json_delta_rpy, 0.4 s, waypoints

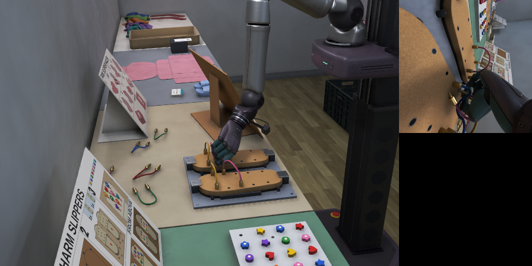R 567 229 45, 71 -12 -70, 10 99 -7, 0, tips 17 36 105, 19 56 108, 7 45 62, -10 42 56, -22 42 51. Base. Camera 737 1403 689, -10 -90 -42, -99 13 -4

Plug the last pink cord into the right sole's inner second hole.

{"arm": {"position": {"x": -4.2, "y": -1.5, "z": 1.9}, "rotation": {"roll": 0.9, "pitch": -10.8, "yaw": 1.1}, "thumb": {"thumb_x": 2.3, "thumb_y": 14.1, "thumb_z": -8.2}, "index": {"index_x": 3.2, "index_y": -16.1, "index_z": -10.5}, "middle": {"middle_x": 0.0, "middle_y": 0.0, "middle_z": -0.1}, "ring": {"ring_x": -0.4, "ring_y": -0.3, "ring_z": 0.4}, "little": {"little_x": 0.7, "little_y": -0.7, "little_z": 0.5}}, "base": {"forward": 0.1, "left": 0.0, "turn_left": 0.0}}
